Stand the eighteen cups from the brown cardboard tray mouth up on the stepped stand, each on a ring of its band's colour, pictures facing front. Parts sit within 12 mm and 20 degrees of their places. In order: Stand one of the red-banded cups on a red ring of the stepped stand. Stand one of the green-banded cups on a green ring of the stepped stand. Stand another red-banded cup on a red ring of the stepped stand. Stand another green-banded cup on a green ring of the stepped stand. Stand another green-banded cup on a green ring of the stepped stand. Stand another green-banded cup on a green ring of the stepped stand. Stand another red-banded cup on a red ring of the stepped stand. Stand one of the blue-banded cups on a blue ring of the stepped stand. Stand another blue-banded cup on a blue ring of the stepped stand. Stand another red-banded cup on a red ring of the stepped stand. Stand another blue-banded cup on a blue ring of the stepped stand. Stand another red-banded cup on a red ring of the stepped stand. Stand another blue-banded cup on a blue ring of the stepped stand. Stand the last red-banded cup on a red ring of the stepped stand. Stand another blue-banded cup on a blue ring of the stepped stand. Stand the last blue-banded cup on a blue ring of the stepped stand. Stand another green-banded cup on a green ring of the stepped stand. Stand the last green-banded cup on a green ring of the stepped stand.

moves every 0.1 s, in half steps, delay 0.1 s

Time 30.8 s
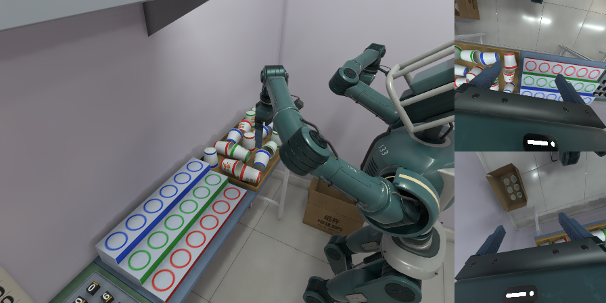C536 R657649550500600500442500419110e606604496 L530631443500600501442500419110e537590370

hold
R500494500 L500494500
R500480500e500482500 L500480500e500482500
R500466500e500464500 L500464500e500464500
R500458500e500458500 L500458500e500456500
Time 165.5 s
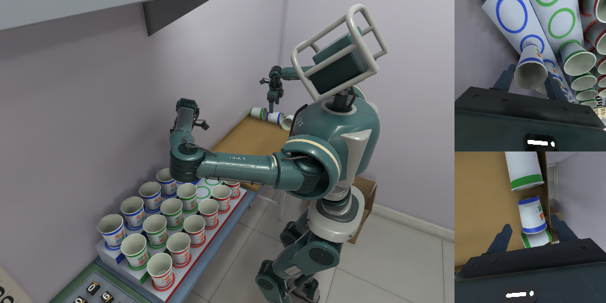C536 R563687601507599515547484587080e628622563 L448665459477597495524501403060e470611388

hold
R499526503502498499500 L501512502
R500556507502496499500 L502524503497500499500
R502574511502496499500 L500532504496500498500
R506576513 L499534503496500498500
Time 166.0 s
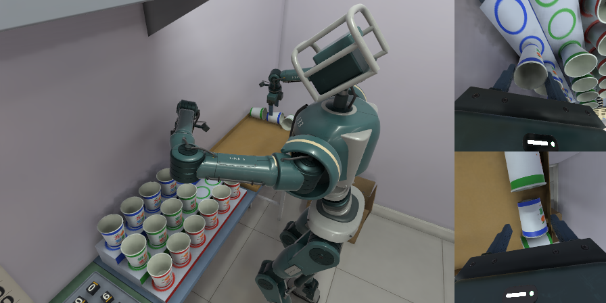C536 R563693602507599515546483587080e627623564 L449667459477597494524500403060e470612388

R505562508 L500532500
R503540505500500500470 L502524499499500498522
R502520503 L502514499
hold
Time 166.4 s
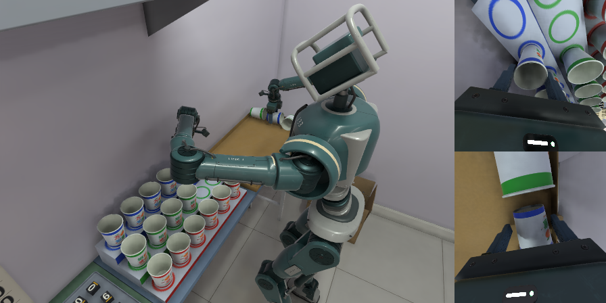C536 R564706604508598516545483588076e623625565 L449674459478597492524498403062e470615390

L500500500
hold
R500500500
R500496500 L500498500
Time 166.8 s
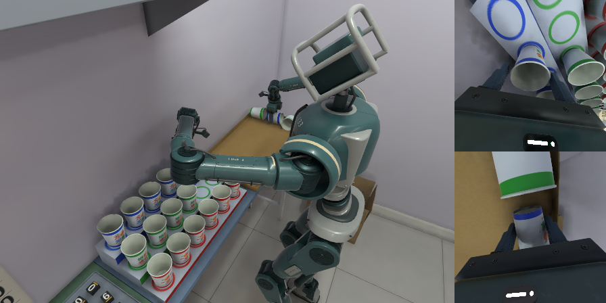C536 R564707604508598516545483588055e623626565 L449674459478597492524498403082e470615390

R498474497 L500484500
R494448487500502500500 L501466502
R484426467498510504500 L511450507503494498500
R476416447493520507500 L527440516508490495500
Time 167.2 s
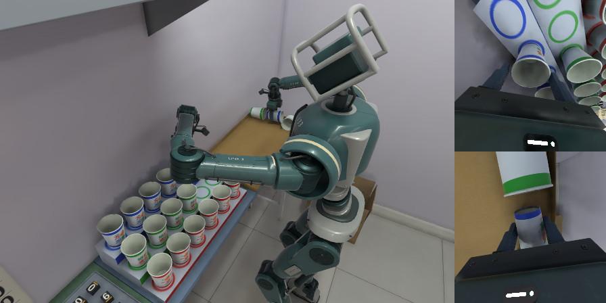C536 R563701603508598516545483587051e625624564 L449671459478597492524498403082e470614390

R467428421484536512500e512482497 L549448529515484490500e504476502
R461448404479548515500 L569462542522478486500
R455460394475556516500 L582472548524474482500
R454468389472558513500 L585478548523474481500
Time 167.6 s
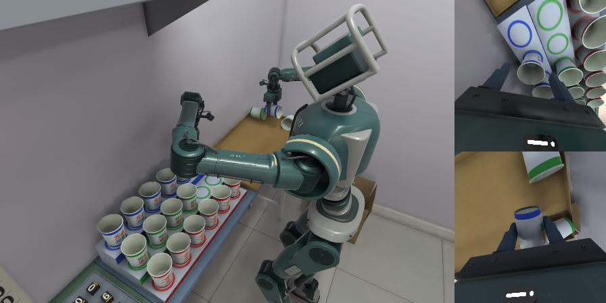C536 R557686587501600505566495575051e628621563 L459660465485599501535506407082e470609391

R453470388470558509500 L586480550522474479500
R454474389469556507500 L583482550519476478500
R454474389468554506500 L582484548519476478500
R454472389467554504500e485492502 L585484548518476477500
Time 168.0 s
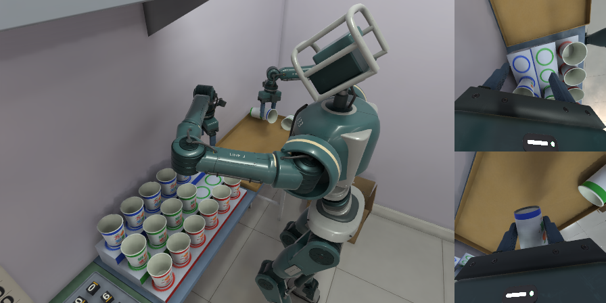C536 R548680566492599488589512544051e627621564 L475656475497599515552514416082e470610394

R453470388465554501500e482490504 L585484548518476477500
R453470388463554497500e477490505 L585482548519476474500
R453470388462552496500 L585482548518476472500e502500522
R453470388461552494500 L583482550516476473500
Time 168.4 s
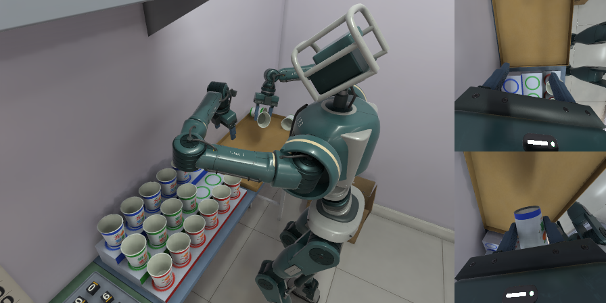C536 R537673539481593468598519496051e623619565 L496651487512594531571514431082e470611399

R455470394459548490500 L575482545514478477500
R457470397460544489500 L569484539512482478500
R464476416472530494500 L555488532508488483500
R474482436483518496500 L540492522505494490500
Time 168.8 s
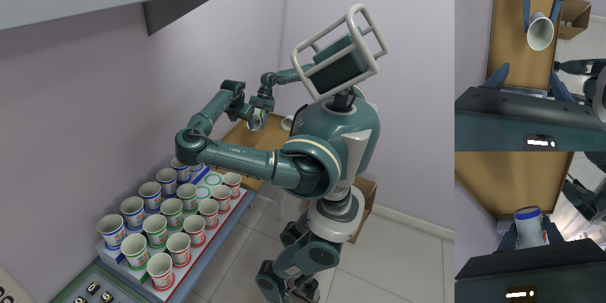C536 R527666516471582451590506457051e615618566 L513648496522587543583507444082e471611405

R485490465492508498500 L520496513
hold
hold
hold
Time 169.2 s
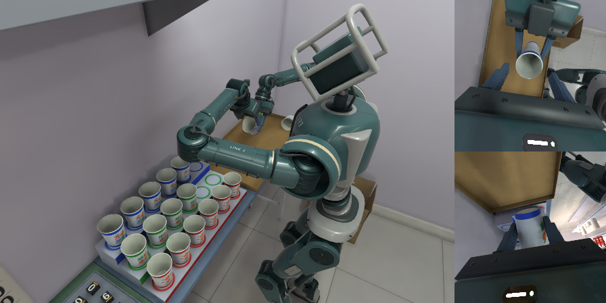C536 R524664507469579447587501450051e610617566 L518647500525585546585504447082e472611408

hold
hold
L499500498
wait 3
L498514504497500499500
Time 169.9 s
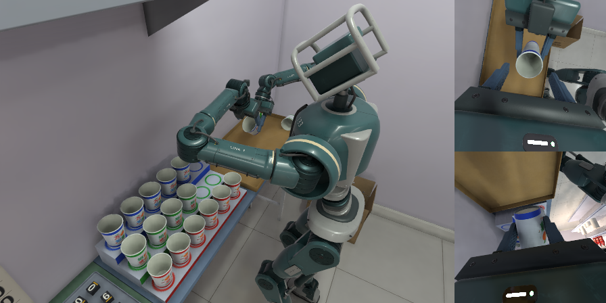C536 R524664508469579447587501450051e610617566 L518647499525585546584504447082e472611408

L498528508497502499500
L503536512497504499500
L507538515496504498500
L508532514
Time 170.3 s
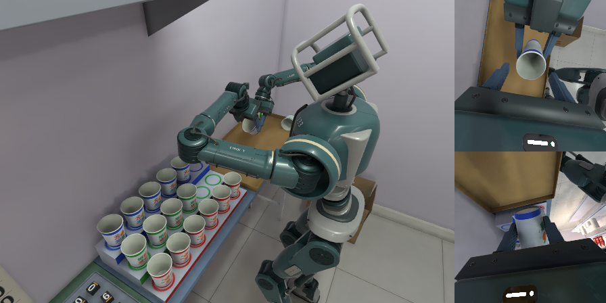C536 R524664508469579447587501450051e610617566 L518652501526586544584503445082e472613410

L507524512500500500476
hold
L503504501
hold
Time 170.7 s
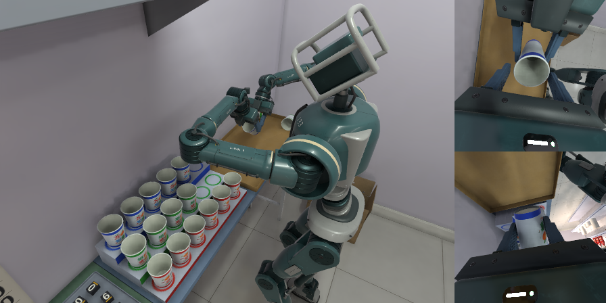C536 R524664508469579447587501450051e610617566 L519657503527586543583501445073e473616413

L500500500
R500500500
R500500500500500500524
hold
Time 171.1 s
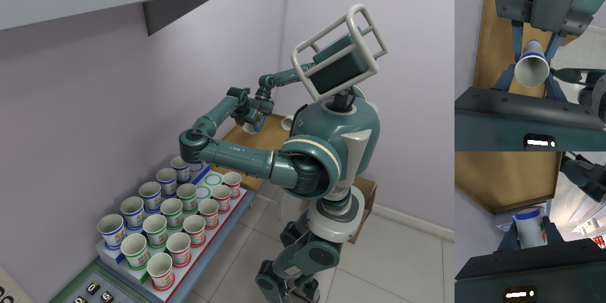C536 R524664508469579447587501450050e610617566 L519657503527586543583502445059e473616413

hold
hold
hold
hold
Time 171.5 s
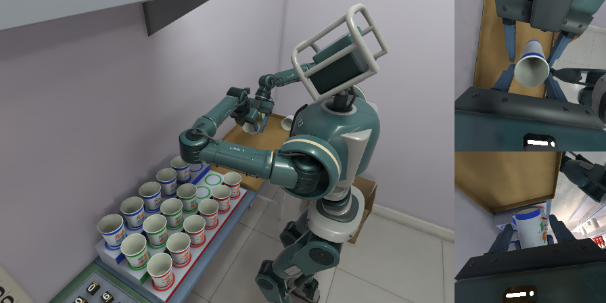C536 R524664508469579447587501450074e610617566 L519657503527586543583502445059e473616413

R501498502 L499498498
R508482514 L496486493
R520468532502500499506 L490474488
R541478562507500496500 L476468480497500502500
R560500585513498494500 L459470472493502504500
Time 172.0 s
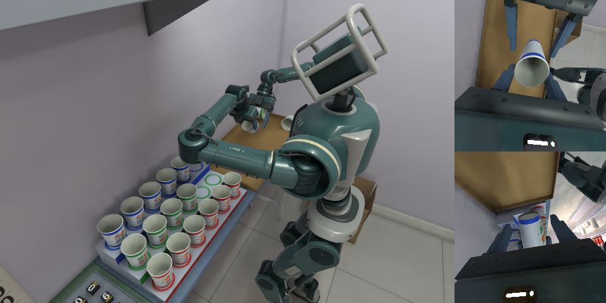C536 R527660513469580448587501450080e614617566 L518653501527586543583502445059e472615411

R572520599518496491500 L439482467487504513500
R574532603521496489500 L423498463479506520500
R574540603523496488500 L416510463474508523500
R575542601523496488500 L414514464473508524500
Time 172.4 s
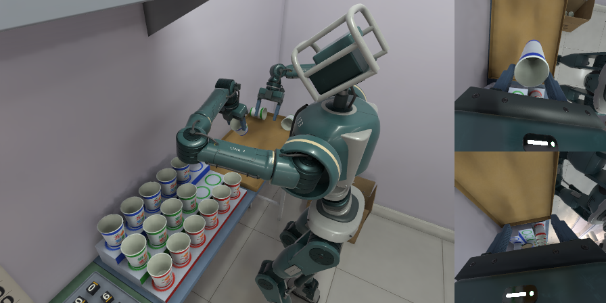C536 R542664534475588459588502452080e629620563 L503651494518593532581504442059e472611406

R576542603523496488500 L415516466473508524500
R576540603525496487500 L413516467472508522500
R577542605525496487500 L413518467472508522500e506480510
R576540603525496487500 L416516468473508521500
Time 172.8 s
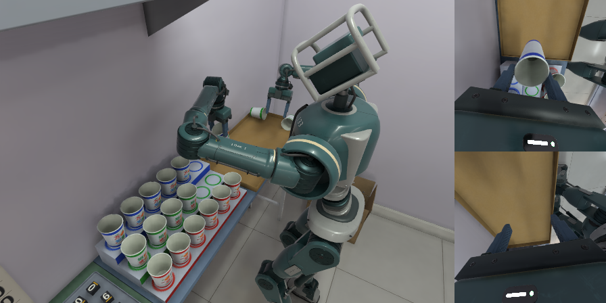C536 R559673556484595474589502455080e641623558 L485654486503599511576505436059e472608407

R577540605525496487500 L415518466472508522500
R575540604525496487500 L416520468473508521500
R572538599522498486500e519510488 L426522473476508518500
R568534594520498487500e515512490 L439526477481506514500e503506512
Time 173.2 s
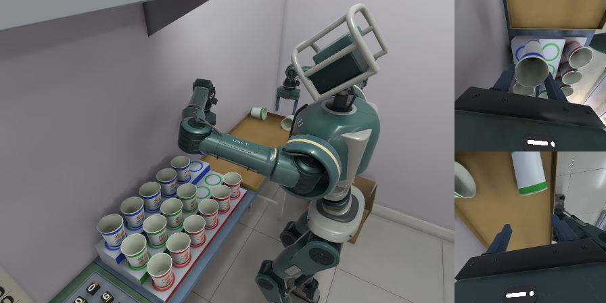C536 R575681579494599491590501457080e648624554 L466658479488599491572503430059e474605410

R557528575515498490500 L464530487489504509500e500506507
R538520554511498495500 L488530496
R521512529 L499520498
R506504510
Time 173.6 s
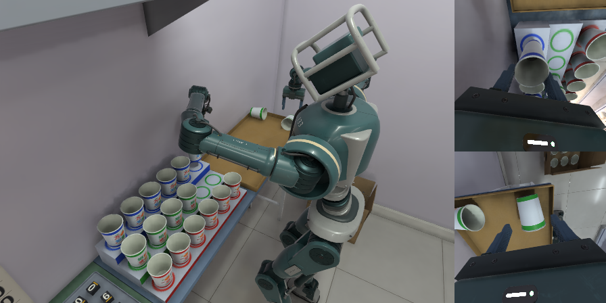C536 R586686593500600500591500459080e650625553 L460664477482597484570501428059e474607411

L500500500
hold
R500504500 L500502500
R498528501502500499500 L498510497
R497556502503500498500 L496520493
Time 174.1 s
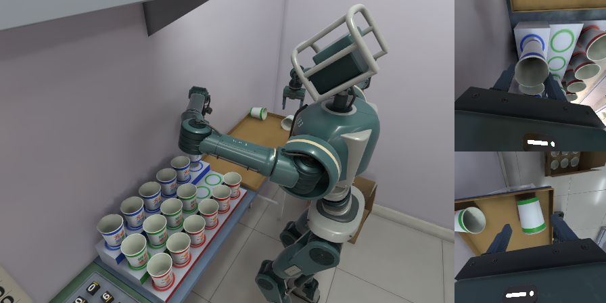C536 R587687593500600501591501459080e650625553 L460664477482597484570501428059e474607411

R497572502 L497528495499498503500
R501576502502500499500 L498532497
R503564501 L500528500
R500542500500500500470 L500522500500500500523
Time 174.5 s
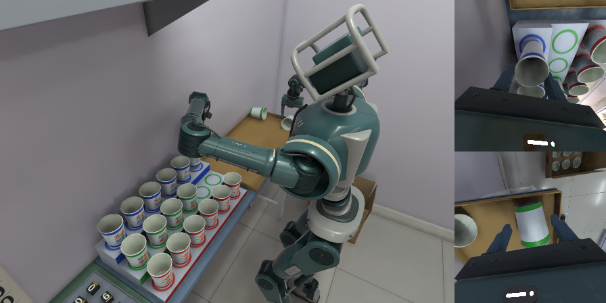C536 R586701594501600502591500459080e647625555 L459670476481597484570502429059e473610411

R500520500 L500514500
hold
hold
hold
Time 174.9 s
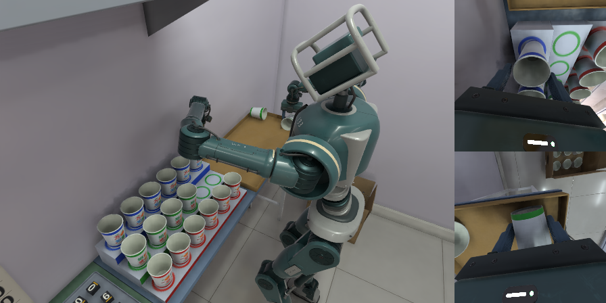C536 R586707594501600502591500459063e646625556 L459673476481597484570502429078e473611411

hold
R500494500 L500496500
R500470500 L500476500
R497442495498500501500 L505454504502498499500
